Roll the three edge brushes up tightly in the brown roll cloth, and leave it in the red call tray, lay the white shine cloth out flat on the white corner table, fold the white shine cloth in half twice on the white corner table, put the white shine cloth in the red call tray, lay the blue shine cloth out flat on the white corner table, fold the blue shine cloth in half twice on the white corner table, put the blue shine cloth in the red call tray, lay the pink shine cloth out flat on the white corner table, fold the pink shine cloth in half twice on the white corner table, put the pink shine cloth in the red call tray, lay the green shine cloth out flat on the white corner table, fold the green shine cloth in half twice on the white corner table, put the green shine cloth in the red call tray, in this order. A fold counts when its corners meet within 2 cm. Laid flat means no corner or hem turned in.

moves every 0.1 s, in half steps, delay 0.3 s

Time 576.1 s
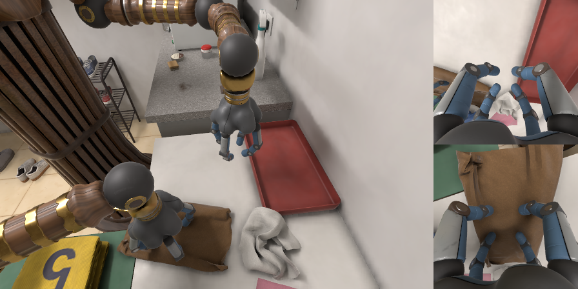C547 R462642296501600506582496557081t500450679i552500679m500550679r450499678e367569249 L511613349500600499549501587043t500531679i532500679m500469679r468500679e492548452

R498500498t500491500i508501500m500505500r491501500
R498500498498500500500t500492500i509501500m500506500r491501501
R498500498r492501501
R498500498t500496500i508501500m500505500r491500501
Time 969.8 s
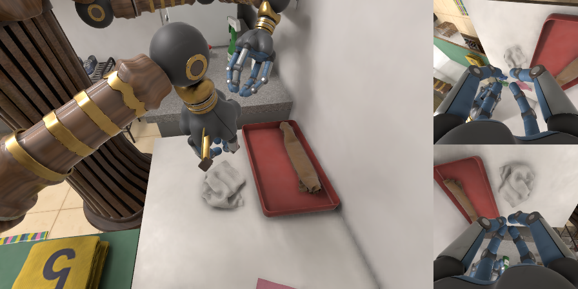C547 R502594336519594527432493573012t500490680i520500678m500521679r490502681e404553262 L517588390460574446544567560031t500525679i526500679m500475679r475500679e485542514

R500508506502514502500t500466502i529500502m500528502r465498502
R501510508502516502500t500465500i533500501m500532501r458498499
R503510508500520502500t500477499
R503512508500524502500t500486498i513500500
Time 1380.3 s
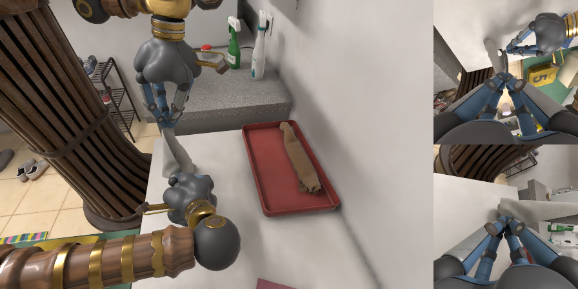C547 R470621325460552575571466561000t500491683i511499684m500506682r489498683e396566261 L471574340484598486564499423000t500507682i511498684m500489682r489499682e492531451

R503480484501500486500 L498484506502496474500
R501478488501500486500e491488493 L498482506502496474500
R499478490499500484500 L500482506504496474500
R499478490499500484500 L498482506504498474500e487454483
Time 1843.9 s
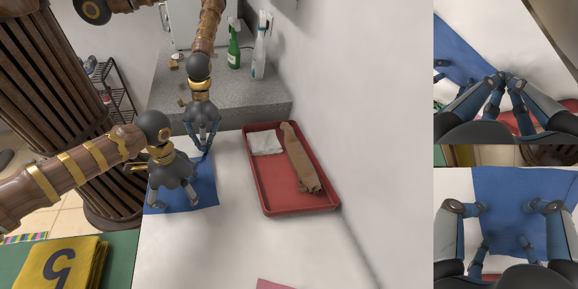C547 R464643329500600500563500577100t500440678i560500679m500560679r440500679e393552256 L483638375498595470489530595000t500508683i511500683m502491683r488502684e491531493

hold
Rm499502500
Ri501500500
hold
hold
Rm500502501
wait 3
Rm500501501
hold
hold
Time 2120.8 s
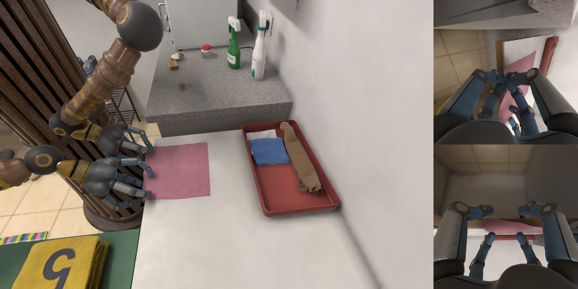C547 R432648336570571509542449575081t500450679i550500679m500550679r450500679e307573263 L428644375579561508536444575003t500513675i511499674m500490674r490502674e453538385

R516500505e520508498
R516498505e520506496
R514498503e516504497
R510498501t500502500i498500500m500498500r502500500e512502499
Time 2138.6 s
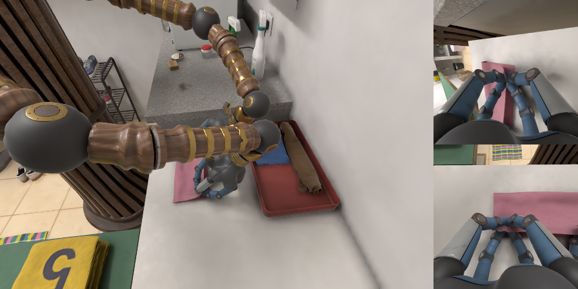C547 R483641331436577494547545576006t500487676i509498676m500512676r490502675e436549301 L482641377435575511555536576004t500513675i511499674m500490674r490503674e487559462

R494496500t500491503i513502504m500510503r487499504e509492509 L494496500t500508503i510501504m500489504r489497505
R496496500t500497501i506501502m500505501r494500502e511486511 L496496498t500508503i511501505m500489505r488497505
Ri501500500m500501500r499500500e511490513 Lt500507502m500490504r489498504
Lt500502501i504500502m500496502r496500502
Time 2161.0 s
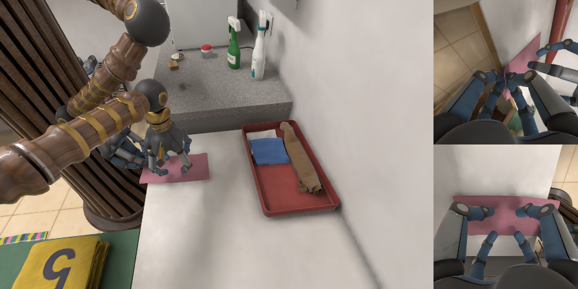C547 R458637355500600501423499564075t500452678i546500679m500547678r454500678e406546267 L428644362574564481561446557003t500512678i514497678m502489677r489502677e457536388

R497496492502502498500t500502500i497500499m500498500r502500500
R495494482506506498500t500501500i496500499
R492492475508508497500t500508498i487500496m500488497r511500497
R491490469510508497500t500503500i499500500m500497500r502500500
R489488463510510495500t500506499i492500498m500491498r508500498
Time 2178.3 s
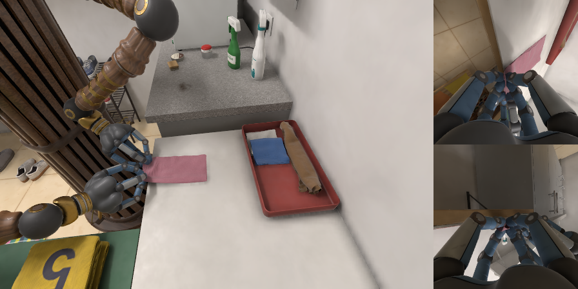C547 R429644345553545572467432566005t500487675i514500674m499511673r488502674e295581274 L429644362569567471566460564003t500511678i514497678m502489677r489502677e462535393

hold
R502494500501508508500e512470473 L502496504498498502500
R504492502501516516500e528438444 L504492504
R504490502501518518500e539424433 L504490504496498504500
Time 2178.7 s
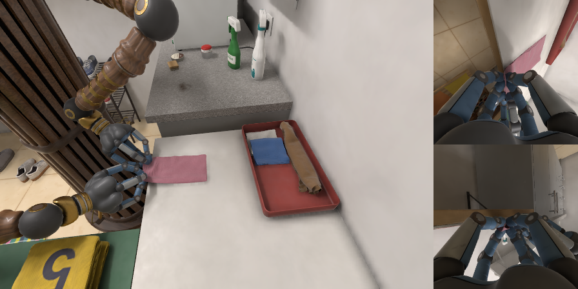C547 R429644345553545572467432566005t500487675i514500674m499511673r488502674e294583275 L429644362569567471566460564003t500511678i514497678m502489677r489502677e462535393

R504490502503518518500e541430441 L504488504496498504500
R502488502503518518500e542436450 L504488504496498504500
R502488502501518518500e541442459 L502488504496498504500
R502488504501518518500e539452467 L502488504496496504500
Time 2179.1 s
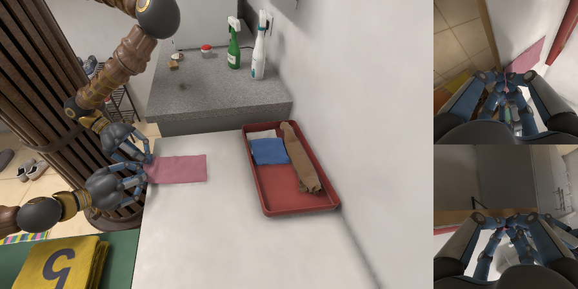C547 R430643345555550567482428567005t500487675i514500674m499511673r488502674e302568262 L430642362568568471566462565003t500511678i514497678m502489677r489502677e465533395

R504488506503518518500e530468478 L502490504
R504488506503518518500e502504502 L502490504498498504500
R504488506503518518500e480532520 L502488504496498504500
R502492504501512512500
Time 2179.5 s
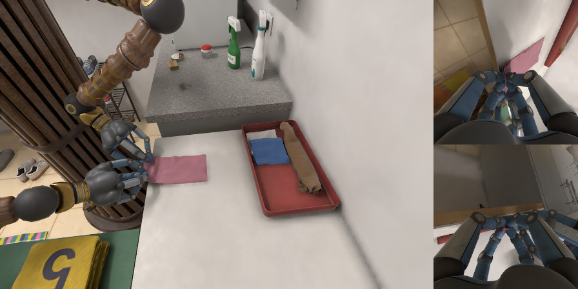C547 R431641345556556561502426567005t500487675i514500674m499511673r488502674e310558255 L431640362566569471565466568003t500511678i514497678m502489677r490502677e467531398

R500496502r518498488
L500498502
hold
hold
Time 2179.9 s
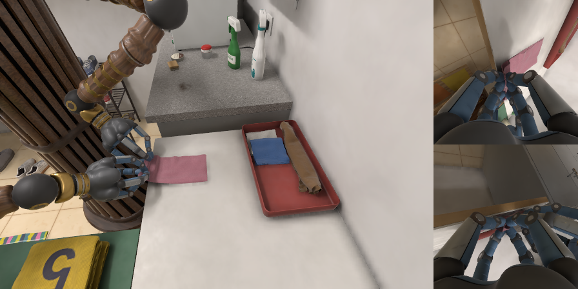C547 R432639345556561557516425564005t500487675i514500674m499511673r488502674e306563258 L431639363565570471565468569003t500511678i514497678m502489677r490502677e468530399

hold
hold
Le509520515
Le521540532
Le521550538
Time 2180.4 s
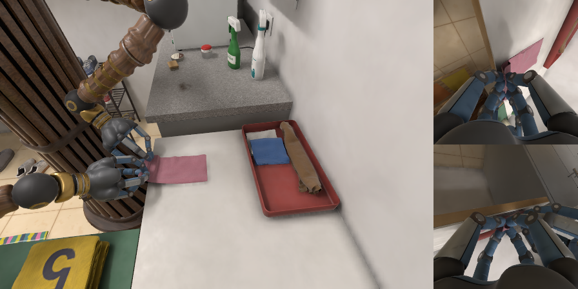C547 R432639345556561557516425564005t500487675i514500674m499511673r488502674e307563258 L431639362565570471565468569003t500511678i514497678m502489677r490502677e468530399

Le521550540
L498500504e515542533
Le507522517
hold
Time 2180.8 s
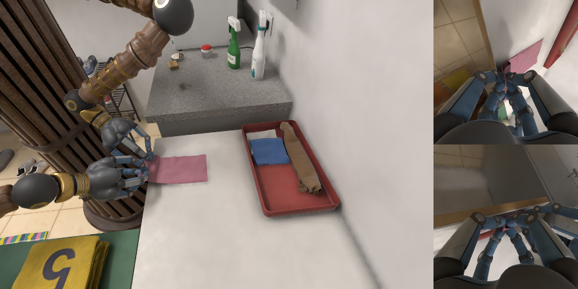C547 R432639345556561557516425564005t500487675i514500674m499511673r488502674e307563258 L431639362565570471565468569003t500511678i514497678m502489677r490502677e473539407

hold
R504494502500502504500 L502494504498500502500
R508488503501502508500 L508488503498500506500
R512482505499504512500 L512482505497502510500
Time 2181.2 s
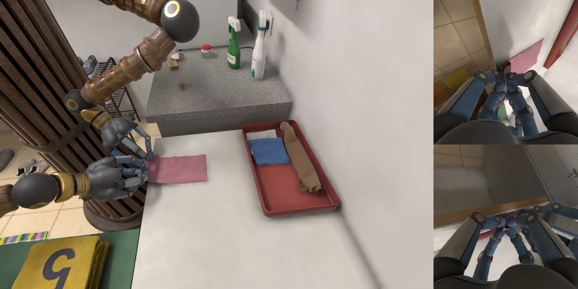C547 R432639345556561557516425564005t500487675i514500674m499511673r488502674e307563258 L431639362565570471565468569003t500511678i514497678m502489677r490502677e474542409

R516480505499506516500 L516478505497502512500
R518478503499506518500t500512493 L518476505497502512500
R518476503499504518500 L518476503495502514500
R520474504500504520500 L520476502495500516500
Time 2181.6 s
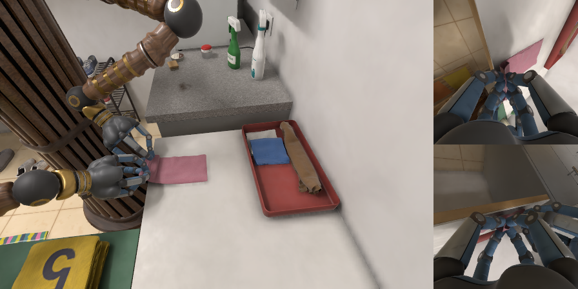C547 R434637345552565555523426564005t500487675i513500674m499511673r488502674e310565258 L434636363561573469567473569003t500511678i514497678m502489677r490502677e479537416

R522474504500504522500 L522474504495500518500
R526474504498504522500 L528474504498502522500
R528474504498502524500i481501488m501483489 L530474504498502526500e531450588
R530476504498500526500 L533474505498500526500e529450592
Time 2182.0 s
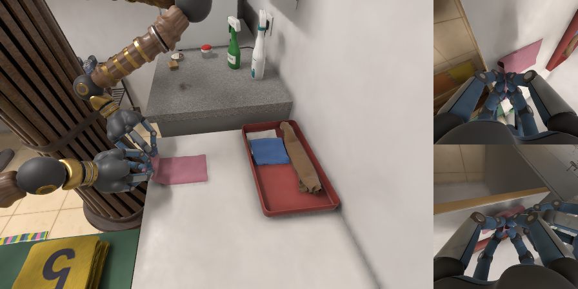C547 R439632346544572554536431563005t500487675i513499674m499511673r488502674e322562254 L438632363552579467570483569003t500511678i514497678m502489677r490502677e486530429

R530476504498498528500r519498488 L532474503498500528500
R530478504500500528500 L532476503498500530500
R528480502500500526500 L531480506498502528500
R526482502498500524500 L528482504498502528500
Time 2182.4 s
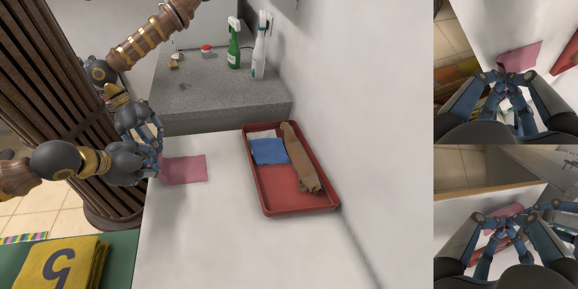C547 R445627346530580553550440563005t500487675i513500674m499511673r488502674e342555249 L444627363537587466572496569003t500511678i514497678m502489677r489502677e492520448

R526486502498500524500m501482489 L528484502498500528500e504470570
R526490502498500526500 L528488504498500526500e501474560
R526492504498500526500 L530492504498500524500e500482556
R528496504498500524500 L530496504498500526500e498488546
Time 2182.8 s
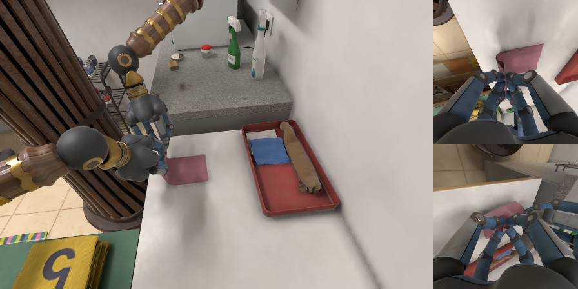C547 R450623346513584552561452563005t500486675i513499674m499511673r488502674e360549249 L450623363518592465571512569002t500511678i514497678m502489677r489502677e494513465

R526504502498500522500t500513492i480501487 L530502504498500526500e499490542
R526506502500500522500 L530506504498500524500
R528510504500500522500 L530510504498500524500
R528514504498498522500 L530514504498500522500
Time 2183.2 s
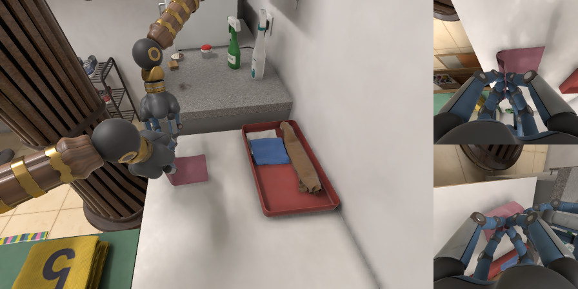C547 R456622346496586551569465563005t500486675i513499674m499511674r488502674e376545252 L456622363500594465567526569002t500511678i514497678m502489677r489502677e493510475

R526514504498498520500 L530514504498500522500
R524514502497500518500 L528516504498500520500
R522514502497500518500 L524516504499500518500
R520516502497500518500 L522516504499500518500
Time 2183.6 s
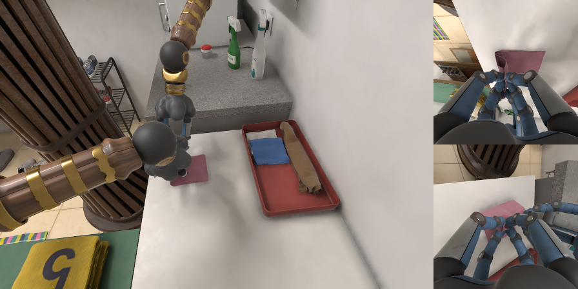C547 R462625346481584551573478564005t500486675i513499674m499511674r488502674e389546257 L462625363484592463562538569002t500511678i514497678m502489677r489502677e493514481

R520518502499500516500 L522518504499500516500
R520520502499500514500e547508530 L522520504499500516500e497552510
R520520502497500514500 L520520502499500514500
R518520501497500512500 L520518502499500512500
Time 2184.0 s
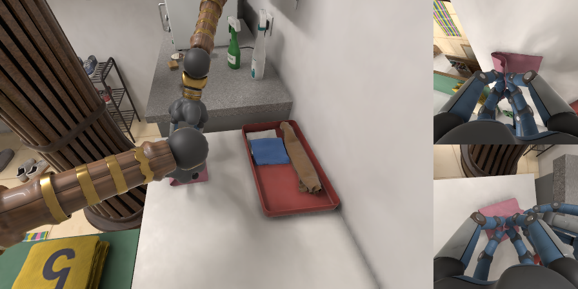C547 R467628347469581550576489564005t500486675i513499674m499511674r488502674e400548264 L468628364471588463556547569002t500511678i514497678m502489677r489502677e493526486

R516518501499500510500 L516518503499500512500
R510514501499500508500 L512514503499500510500
R506508502498500506500 L508508503498500506500
R502504502 L504504502
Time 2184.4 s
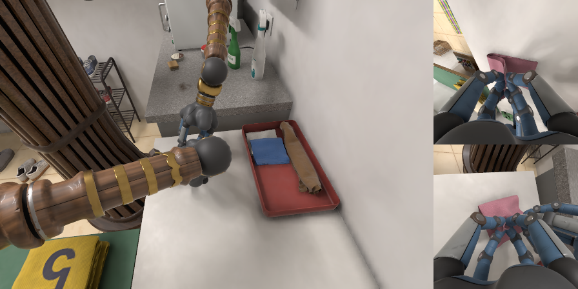C547 R471633347461577550577497564005t500486675i513499674m499511674r488502674e408550270 L472633364461584463550553568002t500511678i514497678m502489677r489502677e492536487

hold
R498498500500500500500
hold
L498498502
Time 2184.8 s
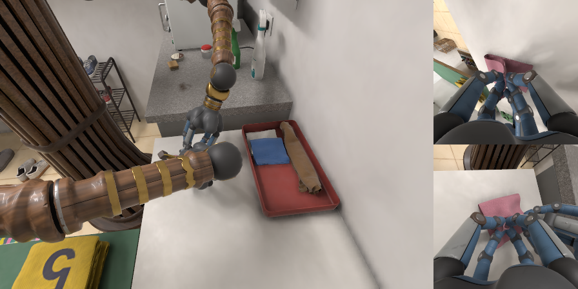C547 R473635347458576550577501564005t500486675i513499674m499511674r488502674e410551272 L474635364458582462548556568002t500511678i514497678m502489677r489502677e491539487

hold
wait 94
R502504500498500502500 L502502502500500502500
R506508500498500504500 L506508504500498504500
R508512501500500504500 L508512503500498506500
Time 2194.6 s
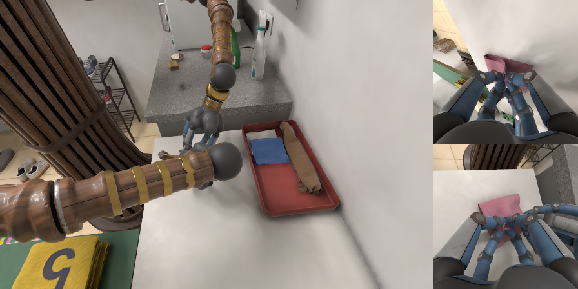C547 R473635347458576550577501564005t500486675i513499674m499511674r488502674e410551272 L474635364458583462548556568002t500511678i514497678m502489677r489502677e491539487

R510514503500500504500 L510512505500500506500
R510514501498500506500 L510512505500500504500
R510512499 L510512503500500504500e497516492
R508510501498500504500 L510510503500500504500e499512488
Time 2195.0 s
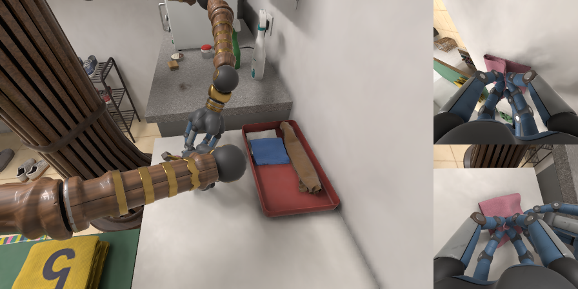C547 R475637347456574550577503564005t500486675i513499674m499511674r488502674e413553275 L476637364455581462546557568002t500511678i514497678m502489677r489502677e491543487

R508508501 L510506503e498514494
R506506500 L508506503500500502500e498516494
R504504500500500500500 L508504501
R502502500
